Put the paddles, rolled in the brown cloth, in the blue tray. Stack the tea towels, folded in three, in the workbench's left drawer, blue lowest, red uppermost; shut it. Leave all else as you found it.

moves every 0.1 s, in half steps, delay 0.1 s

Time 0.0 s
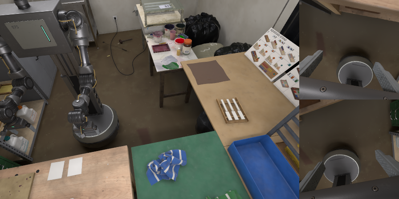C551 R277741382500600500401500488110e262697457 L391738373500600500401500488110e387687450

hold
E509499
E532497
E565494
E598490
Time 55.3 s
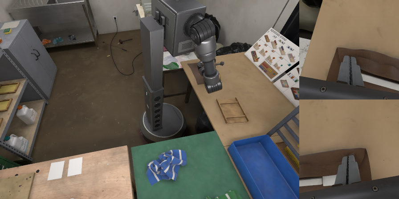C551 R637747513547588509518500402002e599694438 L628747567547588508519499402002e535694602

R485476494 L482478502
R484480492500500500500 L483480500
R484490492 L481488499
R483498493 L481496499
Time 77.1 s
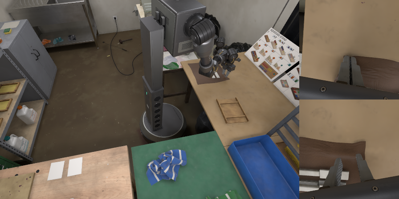C551 R661747518508600501541497409031e598692475 L656752571510599502518500402002e576682577

R526502482505532498500
R524502483503530497500
R513502490501518496500
R503502497501506498500
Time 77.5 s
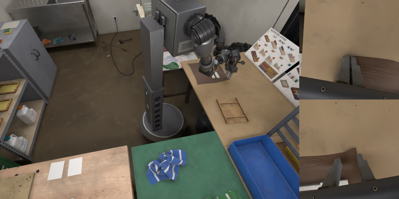C551 R666747514510600502519500402034e599691477 L656752571510599502518500402002e576682577

hold
hold
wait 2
R501498498
Re499504491
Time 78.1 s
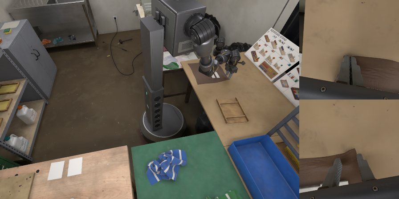C551 R666748514510599502518500402034e599691477 L656752571510599502518500402002e576682577

Re496506483
Re494506483
R499504502
R500512504e492504499
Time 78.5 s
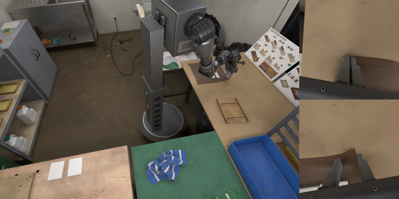C551 R667747514510599502518500402034e598692474 L656752571510599502518500402002e576681577

R499520508e492504503
R498522506
R498520506
R499514504
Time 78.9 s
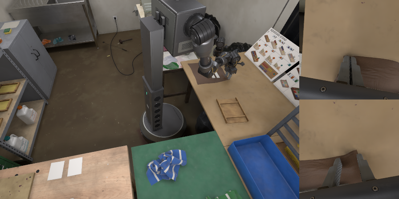C551 R667751515510599502518500402034e597692475 L656752571510599502518500402002e576682577

R500510500
R501508498
R500506500
hold
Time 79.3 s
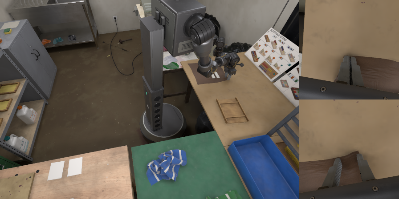C551 R666753515510599502518500402034e597692476 L656752571510599502518500402002e576682577

hold
R500506500500500500494
hold
hold
hold
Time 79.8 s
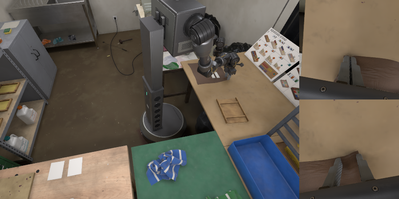C551 R666753515510599502518500402028e597692476 L656752571510599502518500402002e576682577

hold
hold
R500506500500500500494
hold
hold
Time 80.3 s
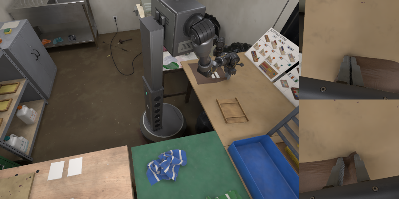C551 R666753515510599502518500402023e597692476 L656752571510599502518500402002e576682577

hold
R500506500500500500494
hold
hold
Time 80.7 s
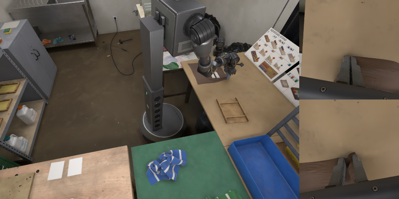C551 R667753516510599502519500402017e597692476 L656752571510599502518500402002e576682577

hold
R498506499500500500495
hold
R497506501
hold
R500506500499500502494
